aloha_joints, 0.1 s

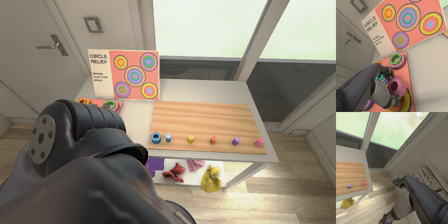R joints 91 35 -64 117 -115 105 -108, 498 -101 450, 0 0 -100, 100 0 0, 96, tips 15 -12 123, 21 106 124, 4 106 125, -13 107 122, -28 104 102. L joints -52 12 58 119 30 -59 32, 118 604 102, 2 -1 -100, -41 -91 0, 43, tips 15 -17 124, 24 -75 125, 6 -74 125, -10 -43 56, -22 -42 51. Torso joints 808. Base. Head 49 52. Camera 99 57 713, 40 47 -79, 75 -66 0
[-0.901, 0.210, 1.020, 2.073, 0.528, -1.026, 0.551, 0.44, 0.015, -0.017, 0.124, 0.024, -0.075, 0.125, 0.006, -0.074, 0.125, -0.010, -0.043, 0.056, -0.022, -0.042, 0.051, 1.586, 0.603, -1.123, 2.043, -2.010, 1.838, -1.878, 1.00, 0.015, -0.012, 0.123, 0.021, 0.106, 0.124, 0.004, 0.106, 0.125, -0.013, 0.107, 0.122, -0.028, 0.104, 0.102, 0.808, 0.000, 0.000, 0.000, 0.856, 0.906]

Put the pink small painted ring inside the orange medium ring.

[-0.927, 0.159, 1.058, 2.059, 0.532, -1.002, 0.555, 0.29, 0.017, -0.038, 0.120, 0.023, -0.063, 0.123, 0.006, -0.065, 0.122, -0.010, -0.043, 0.056, -0.021, -0.041, 0.051, 1.585, 0.602, -1.124, 2.043, -2.012, 1.837, -1.879, 1.00, 0.015, -0.012, 0.123, 0.021, 0.106, 0.124, 0.004, 0.106, 0.125, -0.013, 0.107, 0.122, -0.028, 0.104, 0.102, 0.808, 0.000, 0.000, 0.000, 0.855, 0.906]
